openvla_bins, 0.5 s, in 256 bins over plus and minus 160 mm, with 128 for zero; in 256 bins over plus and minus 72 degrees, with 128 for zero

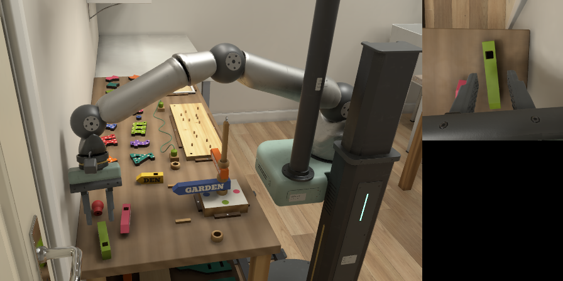R -256 177 910, 6 98 19, -95 12 -30, 37. Base. Camera 679, 4 -88 -48

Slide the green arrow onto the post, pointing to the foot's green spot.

133 162 134 129 127 127 87 128 128 128
